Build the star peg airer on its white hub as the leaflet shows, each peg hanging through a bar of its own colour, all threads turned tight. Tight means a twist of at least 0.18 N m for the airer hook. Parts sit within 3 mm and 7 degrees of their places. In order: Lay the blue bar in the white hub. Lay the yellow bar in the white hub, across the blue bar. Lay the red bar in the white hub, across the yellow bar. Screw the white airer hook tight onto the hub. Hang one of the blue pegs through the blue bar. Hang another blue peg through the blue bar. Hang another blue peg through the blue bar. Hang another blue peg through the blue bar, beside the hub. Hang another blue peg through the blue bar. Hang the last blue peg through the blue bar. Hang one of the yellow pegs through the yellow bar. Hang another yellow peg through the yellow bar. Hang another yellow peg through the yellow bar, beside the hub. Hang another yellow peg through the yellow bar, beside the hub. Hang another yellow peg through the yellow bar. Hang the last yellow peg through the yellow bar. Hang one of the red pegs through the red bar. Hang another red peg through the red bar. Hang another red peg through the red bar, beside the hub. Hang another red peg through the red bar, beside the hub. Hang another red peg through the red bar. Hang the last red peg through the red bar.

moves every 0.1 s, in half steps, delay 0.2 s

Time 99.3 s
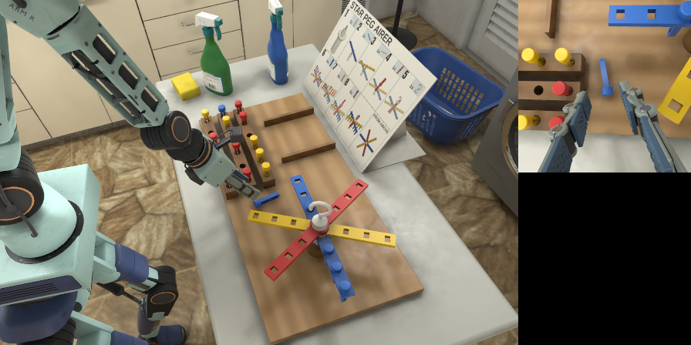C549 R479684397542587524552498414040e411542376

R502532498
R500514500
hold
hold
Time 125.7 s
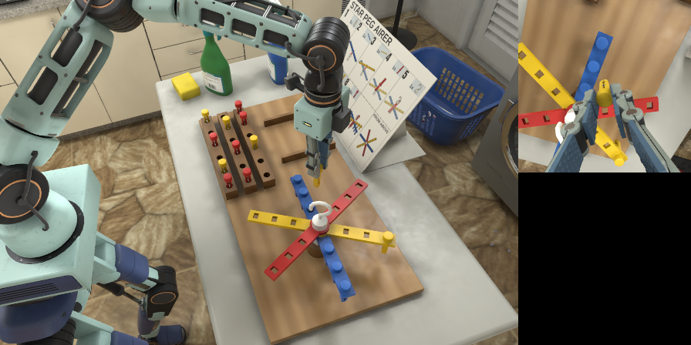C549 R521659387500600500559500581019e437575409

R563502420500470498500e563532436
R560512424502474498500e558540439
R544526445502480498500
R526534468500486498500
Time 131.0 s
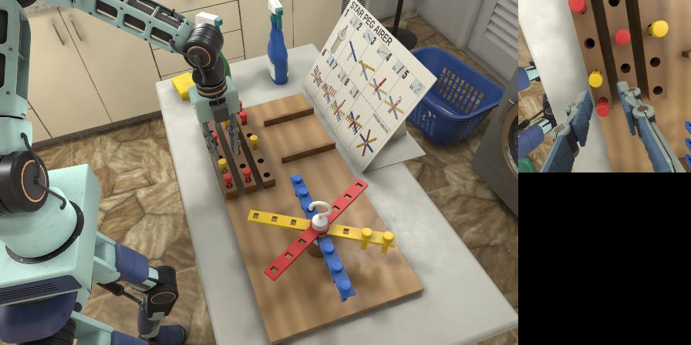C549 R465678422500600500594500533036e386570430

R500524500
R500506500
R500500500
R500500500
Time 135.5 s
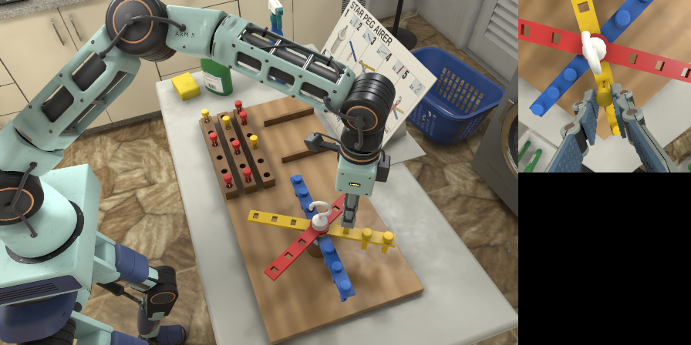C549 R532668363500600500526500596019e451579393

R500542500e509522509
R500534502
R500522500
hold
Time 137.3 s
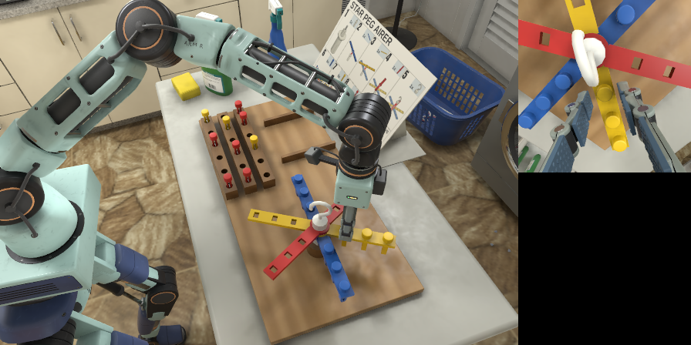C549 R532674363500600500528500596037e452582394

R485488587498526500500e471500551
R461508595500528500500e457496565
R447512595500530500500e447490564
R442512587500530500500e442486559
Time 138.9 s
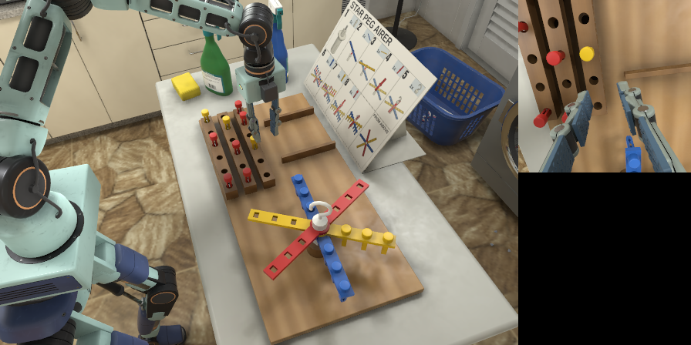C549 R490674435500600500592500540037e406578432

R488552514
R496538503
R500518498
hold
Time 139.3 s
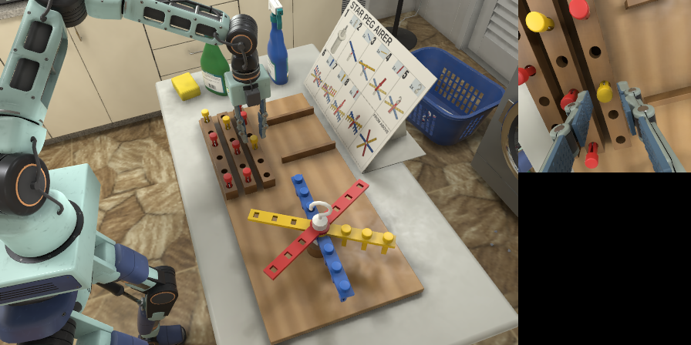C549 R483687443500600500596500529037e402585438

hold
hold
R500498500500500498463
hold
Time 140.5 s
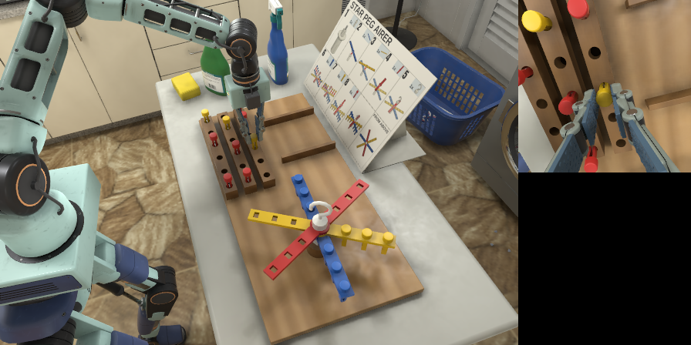C549 R483683443501600500596499529019e400582436

R521430436500472500500
R524452420500466500500
R527468411498464502500
R529476409498464500500e533470465
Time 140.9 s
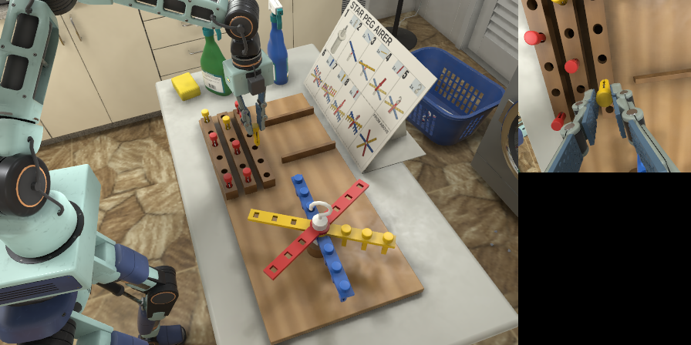C549 R486668433501600501590499544019e401575431

R529480411500464500500e532474467
R527482411500464500500
R526486413498464500500
R526488415498464500500
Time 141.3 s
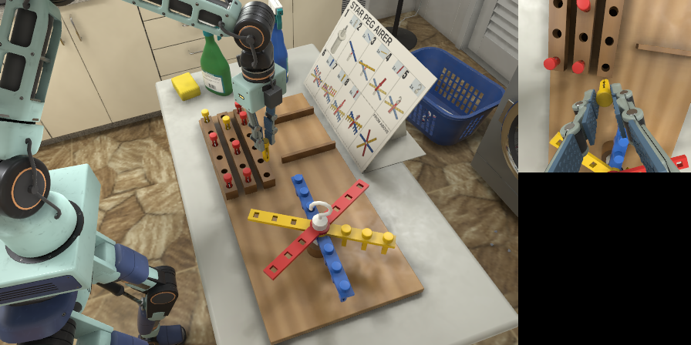C549 R492663413500600501574500567019e408567423

R528486413500464498500e535484461
R529486409500464498500
R529488407500464500500
R532494400500464500500
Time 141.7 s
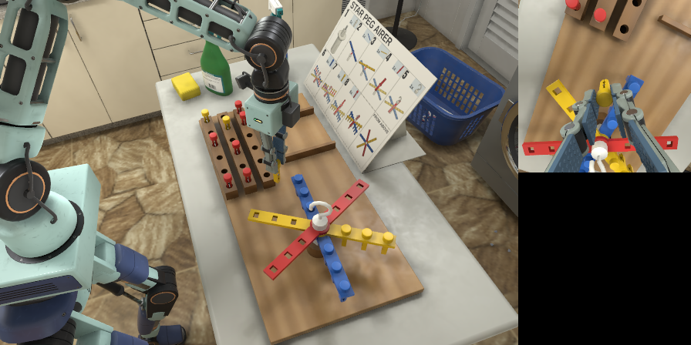C549 R499660391500600500550500587019e418561411

R526508415500470500500
R518526441500476498500e536510481
R510528470498486498500e522512497
R504516489
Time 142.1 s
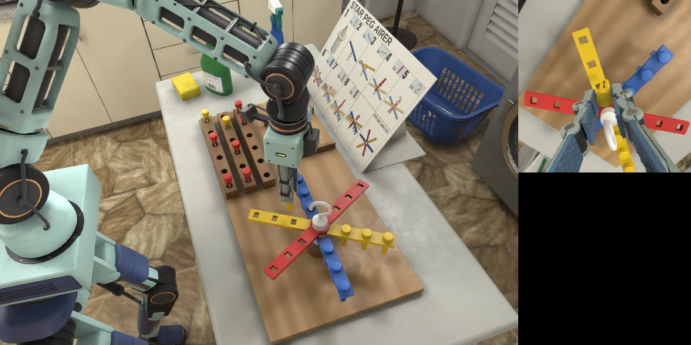C549 R504662372500600501528499596019e428561402

hold
R498498500500500500500
hold
R500502500
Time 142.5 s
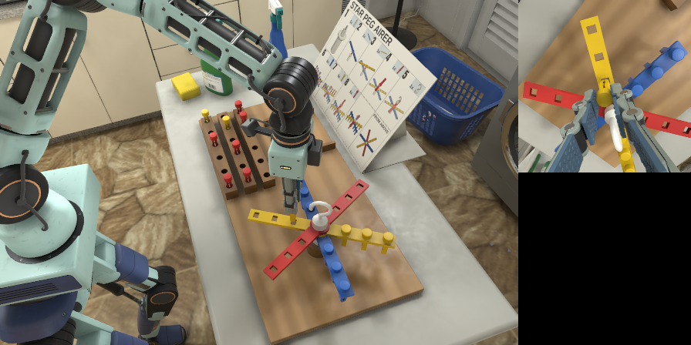C549 R505664371500600500526500596019e429562402

R502506500500502500500
R504512499500504500500
R502518500
R500528500
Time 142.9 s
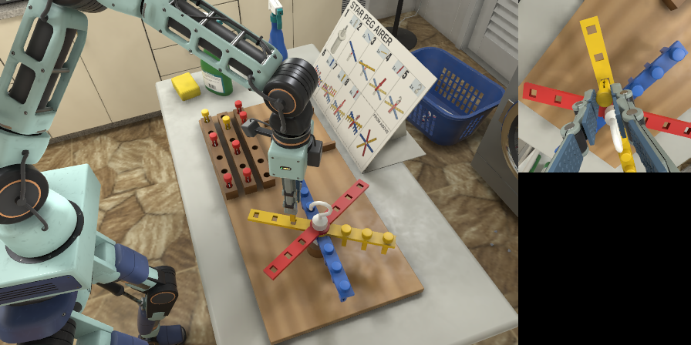C549 R505664371500600500527500596019e429562402

R500538500
R500544500
R500544500
R500538500
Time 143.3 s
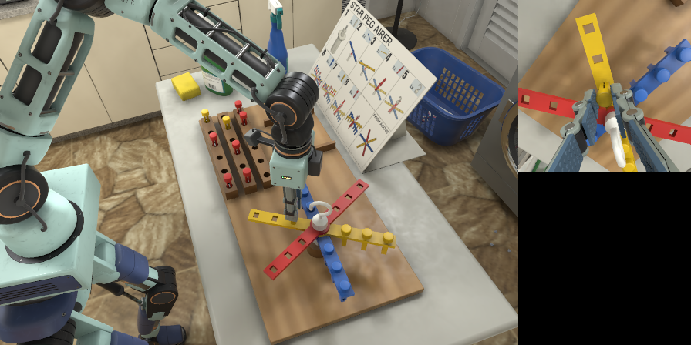C549 R505671371500600500528500596019e432564402

R500526500
R500514500e505510507
R500506500
hold
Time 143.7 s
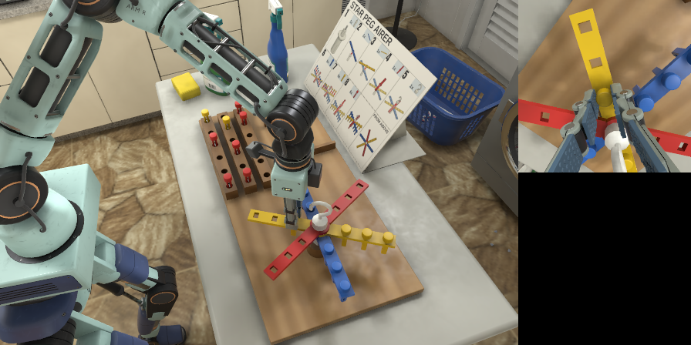C549 R505679371500600500528500596019e435567403

hold
hold
R500500500500500500517
hold
hold
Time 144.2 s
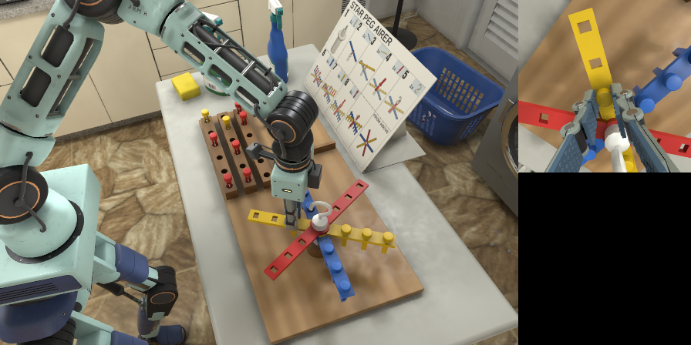C549 R505679371500600500528500596021e435568404

R500500502
R500494502
R499464504500504500500
R494438513500510500500
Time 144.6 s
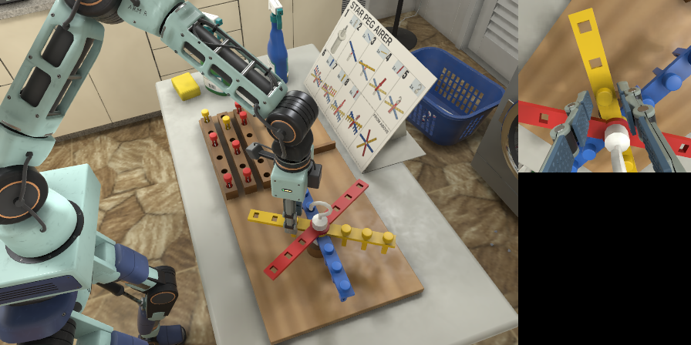C549 R505679371500600500528500596036e435568404

R480442543500516500500
R466462574500522500500e442484535
R457486593500526500500e440496545
R454502600500528502500e442502547
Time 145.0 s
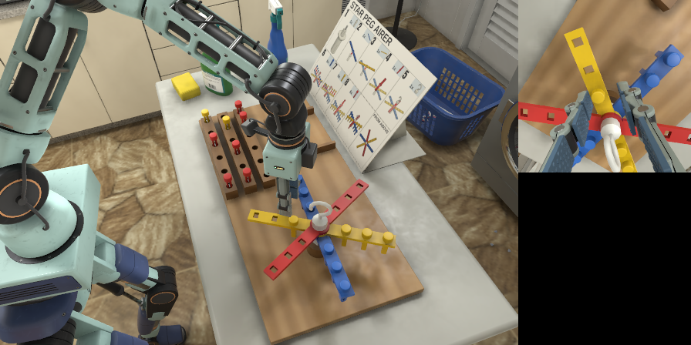C549 R502668377500600500537500593037e428563405

R456508598498528502500e446506544
R456510598498528502500e446510544
R456508598500530500500e445512540
R456508598502530500500e445514538
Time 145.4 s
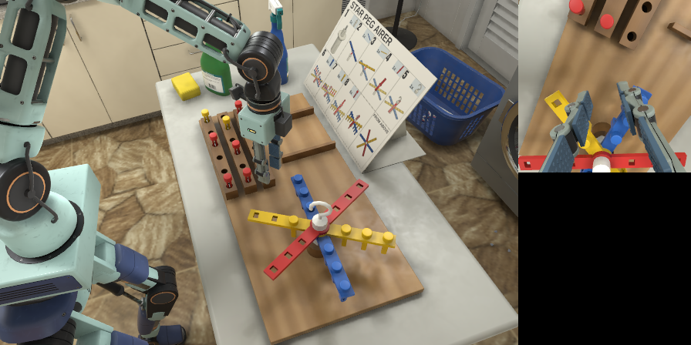C549 R492668399500600499556500583037e415563415

R456508596500530502500
R456508598500532502500
R456510599500532500500
R456510598502530500500e450526532
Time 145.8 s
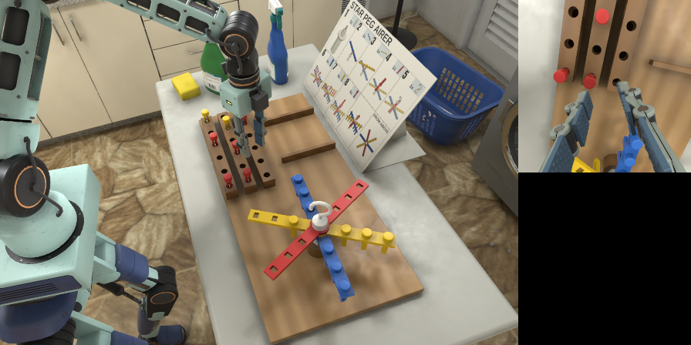C549 R483670421500600499574501568037e403566424

R456510598502528500500e454530533
R456514598500528500500e458532530
R456520598500528502500e464534528
R457528593502526500500e470538527
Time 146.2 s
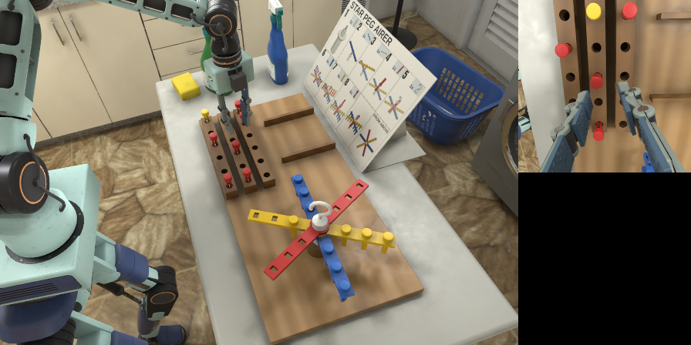C549 R473672443500600499587500549036e392572431

R465542578502522500500e478540526
R472556559502520500500e487540524
R486556530e499534518
R497546508502504500500
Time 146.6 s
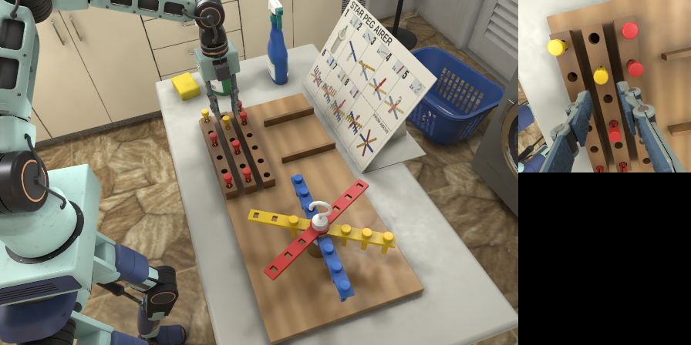C549 R464680462500600499595500532037e385581438

R502526498
hold
hold
hold
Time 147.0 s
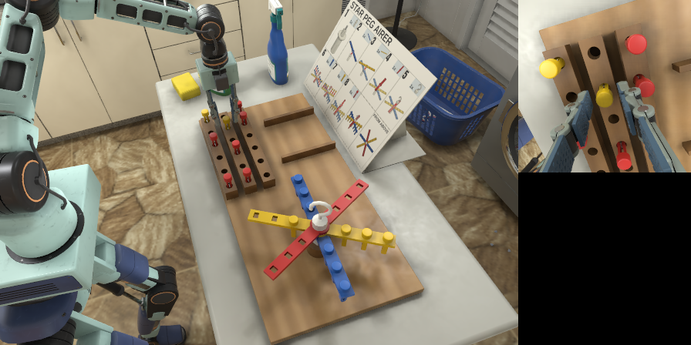C549 R464688464500600500596500529037e385586441

R500500500500500500463
hold
hold
hold
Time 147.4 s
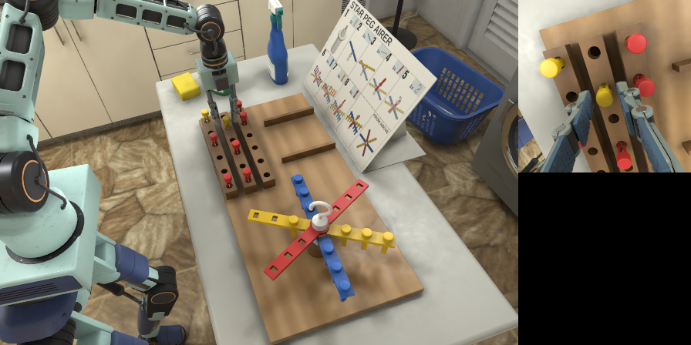C549 R463688464500600500596500529030e385586440

hold
hold
R500494500
R500464502
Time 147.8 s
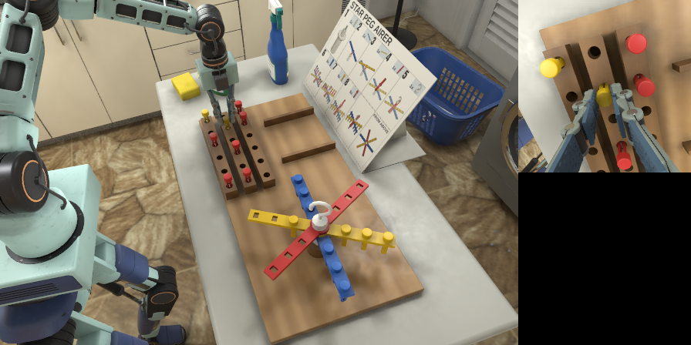C549 R464688464500600500596500529019e385586440

R502432498500498500500
R508418473500490500500
R518426447500480502500e506454473
R527444423500474502500
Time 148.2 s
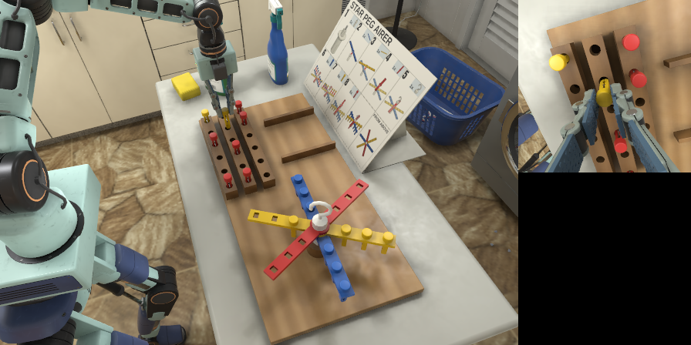C549 R464678463501600500595499531019e384582438

R535464408498472500500
R538474399498470500500
R537478397498468500500e533464467
R535482398498468500500e533468467
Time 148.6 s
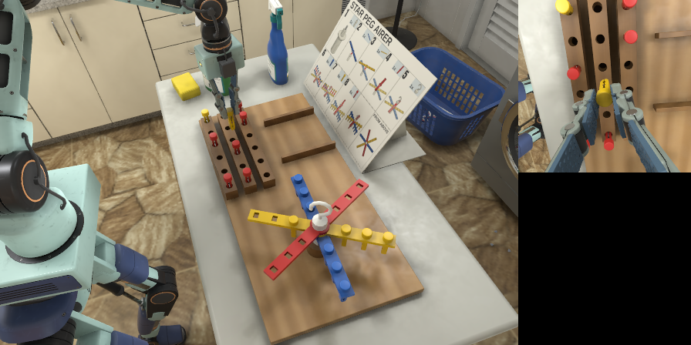C549 R471666442500600501586500552019e389569429

R535486396498466500500e537468464
R537488397500466500500e541470462
R537488397500466500500e543472459
R537486397498466500500e543474459
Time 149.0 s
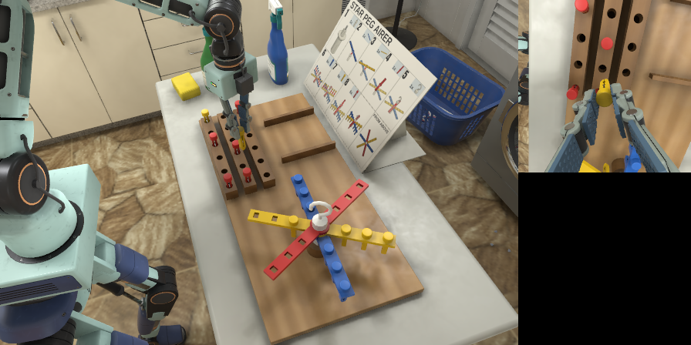C549 R479662420500600501570500571019e397561421

R537486397498466498500e544478457
R536488400500468498500e544482457
R535490398500468500500e546486459
R538494399500470500500e549492460
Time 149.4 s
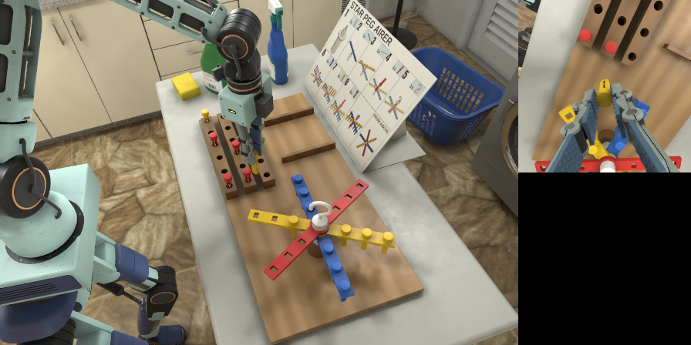C549 R487660397500600501550500587019e407556411

R536502404498472498500
R527518425498478498500
R515530453500486500500
R507522479
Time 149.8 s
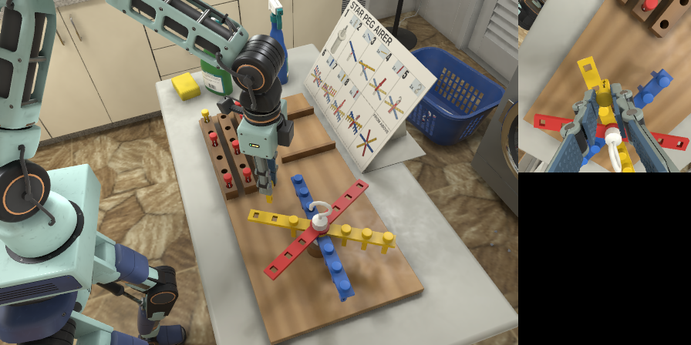C549 R494661376500600500531500595019e418555402

R503508495500498498500
hold
hold
R500504500
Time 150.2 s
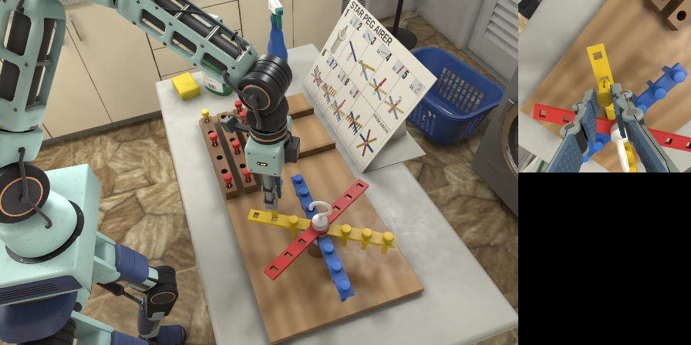C549 R495664374500600500528500596019e421556401

R498510500
R498518500
R500524500
R500534500
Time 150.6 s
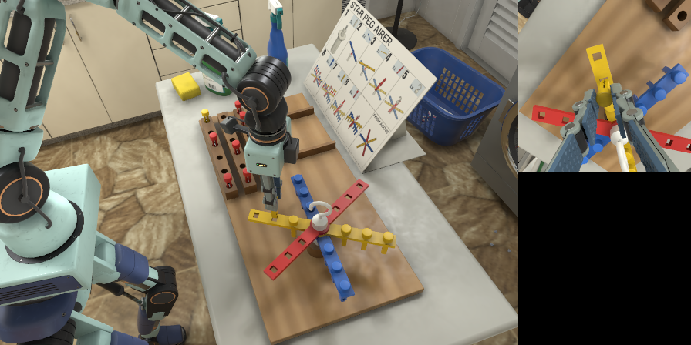C549 R495665374500600500528500596019e421556402

R500540500
R500544500
R500540500e518520513
R500532500e514518512
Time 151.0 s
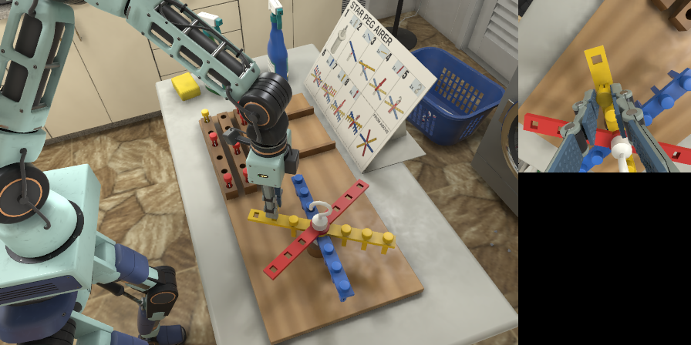C549 R495674374500600500528500596019e425560403

R500522500e509510505
Re504504499
hold
hold
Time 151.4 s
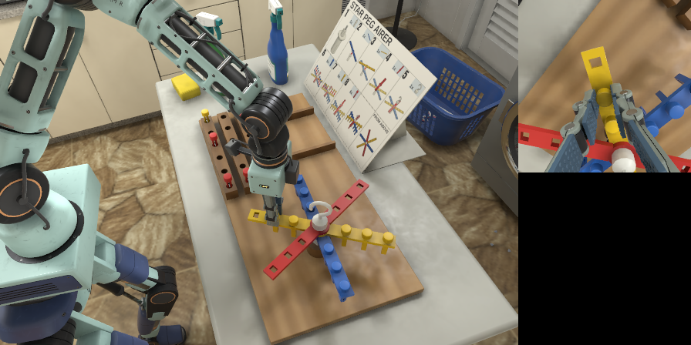C549 R495679374500600500528500596019e427562404

hold
R500500500500500500517
hold
hold
hold
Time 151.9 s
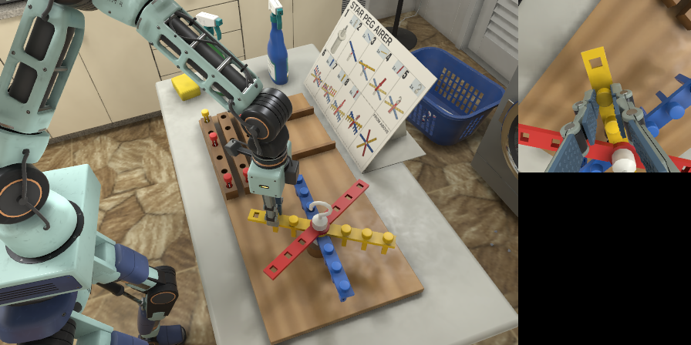C549 R495679374500600500528500596021e427562404

hold
hold
R498482502500502500500
R497450507500506500500
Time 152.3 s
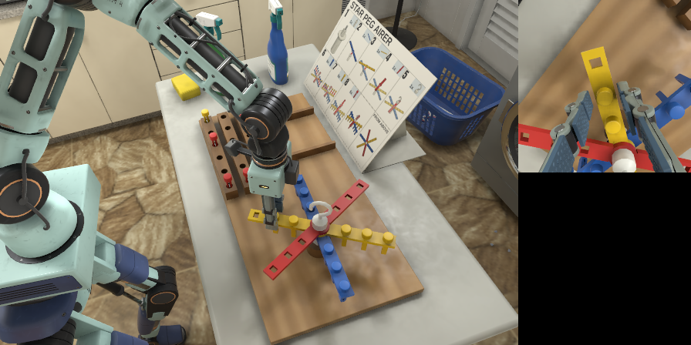C549 R495679374500600500528500596036e427562404

R488438526500510500500
R474450554498516500500
R461472581498522502500
R455492592500524502500e441500539
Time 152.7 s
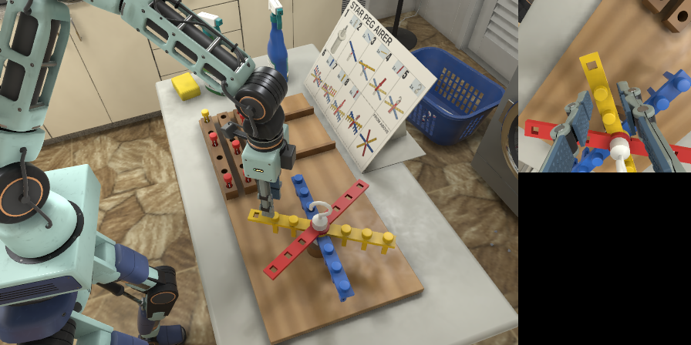C549 R492668380501600500535500594036e418557405

R455504592500524500500e444506543
R453508594500526500500e443508541
R454508596500528500500
R454508596500528502500
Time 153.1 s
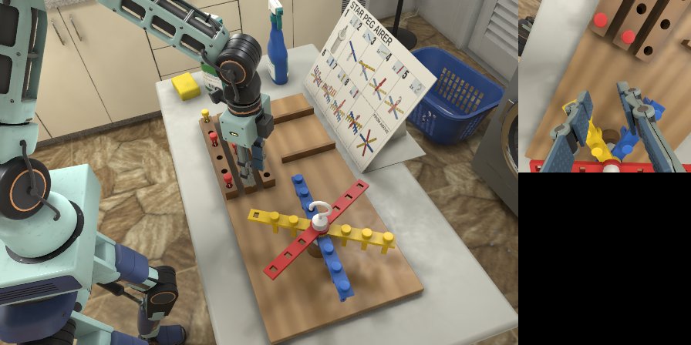C549 R482668401501600500552500585036e405558414

R455508592500526502500
R455508592500528502500e448522534
R454508596500528500500e447526536
R455506594500528500500e450524530
